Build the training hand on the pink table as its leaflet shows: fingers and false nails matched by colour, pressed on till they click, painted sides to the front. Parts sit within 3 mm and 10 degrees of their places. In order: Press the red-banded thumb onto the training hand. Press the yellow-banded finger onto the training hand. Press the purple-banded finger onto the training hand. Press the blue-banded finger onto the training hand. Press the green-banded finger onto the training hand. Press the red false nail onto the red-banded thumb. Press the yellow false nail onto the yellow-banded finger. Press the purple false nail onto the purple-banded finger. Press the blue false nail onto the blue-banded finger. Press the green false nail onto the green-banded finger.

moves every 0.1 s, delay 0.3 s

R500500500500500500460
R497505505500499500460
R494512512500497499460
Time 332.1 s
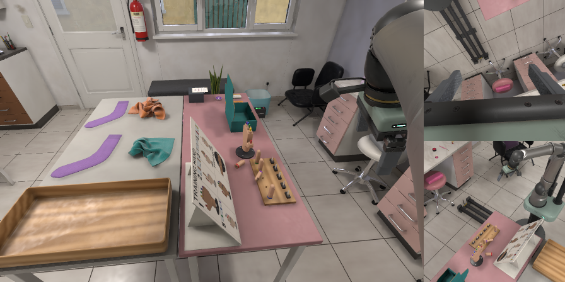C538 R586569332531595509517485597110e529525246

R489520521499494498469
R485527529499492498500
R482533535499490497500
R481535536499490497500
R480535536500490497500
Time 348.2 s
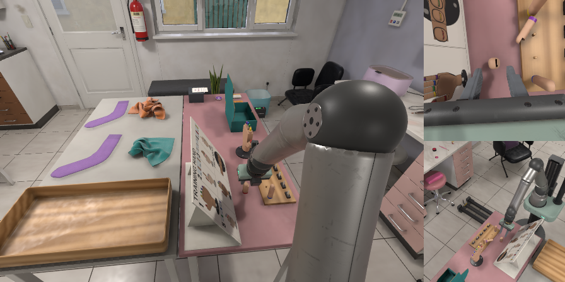C538 R538656384496590543600501509039e544533302

R499508499510500501500
R501505500
hold
hold
hold
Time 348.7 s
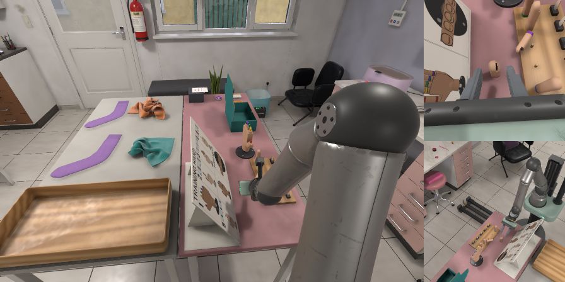C538 R538658382493571570600500510039e549535303

R499505503
R499511507
R498515510
R498515510
R499512510
R500508508
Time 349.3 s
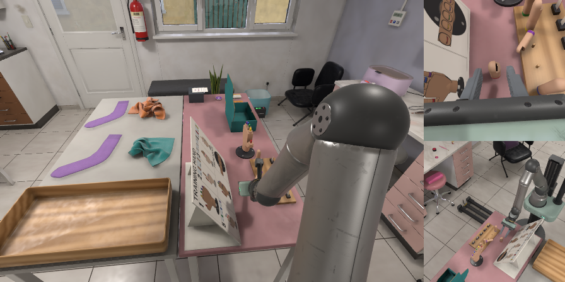C538 R538661384493571570600500510039e549537307

R499504505
R499502501
R500501500
R500500500500500500461
hold
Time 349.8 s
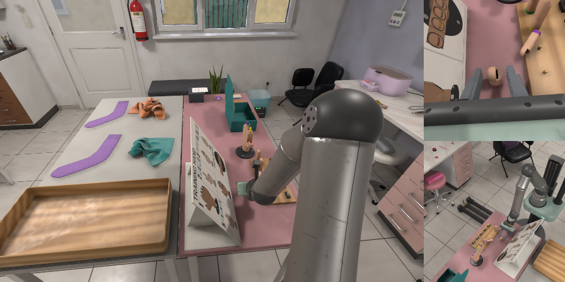C538 R537667389493571570600500510039e549541314

hold
hold
hold
hold
R500498500
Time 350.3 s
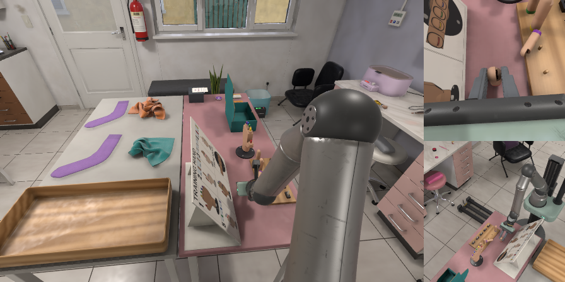C538 R537667389493571570600500510021e549541314

R500492500e501492500
R500485500e501484502
R500479500e500479500
R500474500e499476495
R500475500e500477495
R500480500e500480500
R501481500e500480501
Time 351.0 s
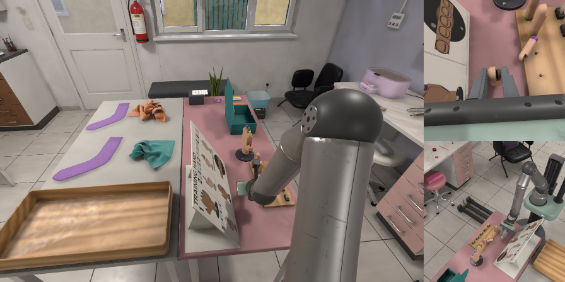C538 R537666389493571570600500510021e550540314

R500480500e500480501
R500482500e501481502
R500487500e501484506
R500494500e501492505
Re500498502
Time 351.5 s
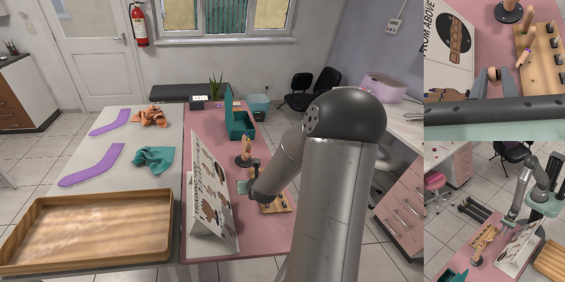C538 R537665389493571570600500510021e549540313

hold
hold
R500494507
R499488516
R497483526
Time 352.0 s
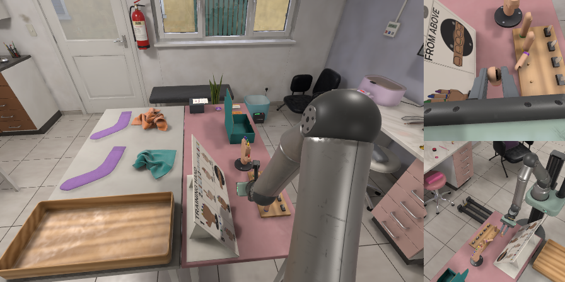C538 R537667389493571570600500510021e550542315

R496479533
R497476537
R497474539
R496474540
R496475540
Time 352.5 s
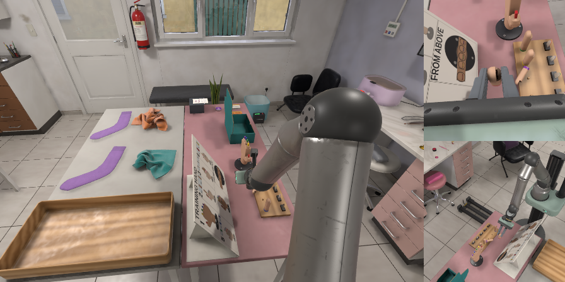C538 R536660400493571570600500510021e548540313

R497478537
R497484533
R498495525
R499504516501500500500
R499504507
